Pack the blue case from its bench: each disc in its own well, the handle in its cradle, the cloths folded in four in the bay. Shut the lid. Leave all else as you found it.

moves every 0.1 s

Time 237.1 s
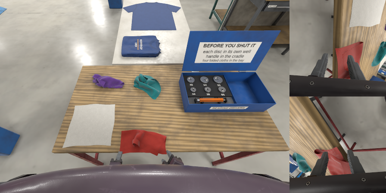C556 R529681281492574567457558431042e596601202 L471680280502568574504426568042e401607234 E500556

R500504497512493491500 L501505496511503498500e504502482
R500504497512493492500 L501505496511502498500e506502483
R500504497512493492500 L500505497511502499500e508502483
R500504497512492491500 L499506497511503499500e508502483
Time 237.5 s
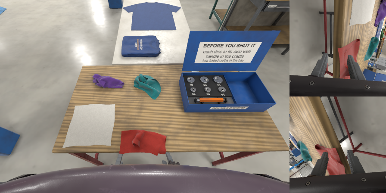C556 R529683280492561579473575439042e594602201 L471682279507554584505416554042e404608226 E500556

R500503496512492491500 L500506496511503498500e509503483
R500503496512493492500 L500505496511502498500e511504484
R500504496512493492500 L500504497510502499500e512504485
R500504497511493491500 L500504499508502500500e510503488
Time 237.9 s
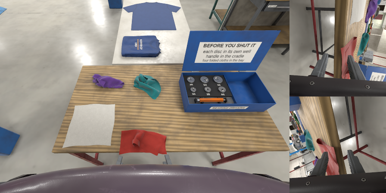C556 R529684278490547588491587452042e591604202 L471684277511540591505408539042e408609219 E500556

R499503498511493491500 L501503500507502499500e509502491
R499503499511494493500 L500503502505501499500
R500502500509495494500 L500504504e505501496
R499503502505497496500 L500504507e504501496
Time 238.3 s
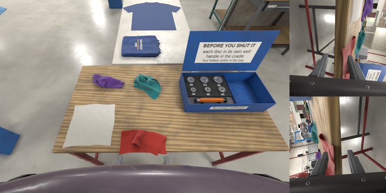C556 R528685278486535593504594465042e588607203 L471686279512534593504406534042e411610216 E500556

R498505507502499498500 L501503507e503501497
R499506510 L502503508e503501498
R499505511 L501503508e503501498
R499503508 L501502505e502500498
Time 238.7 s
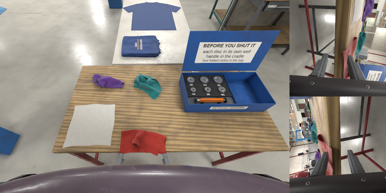C556 R528688282486534593505594466042e586609205 L472688282512534593504406534042e413611215 E500556

hold
hold
hold
hold
hold
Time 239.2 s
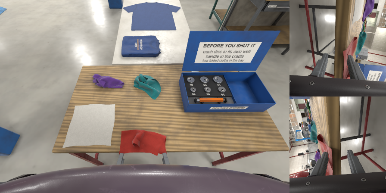C556 R528688282486534593505594466042e586609206 L472688282512534593504406534042e413611215 E500556

R500500501 L499500501
hold
hold
L500500501
R500501504 L500502504
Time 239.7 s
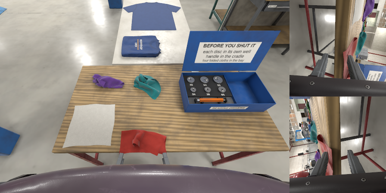C556 R528688283486535593505594466042e586609206 L472688283512534593504406534042e413611215 E500556

R499502507500500500492 L501503507500500500492
R499501506 L501500506
R500498503500500500484 L501498503500500500483
R500496502 L500497501
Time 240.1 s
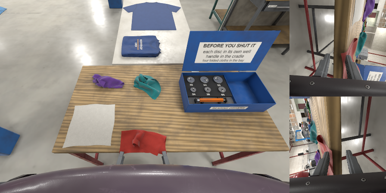C556 R527688285486534593505594466029e586610207 L472688285512534593504406534026e413611216 E500556

R500496501500500500488 L500495501500500500491
R500495501 L501495501
R500495501500500500483 L501496501500500500483
R500496501 L500495501
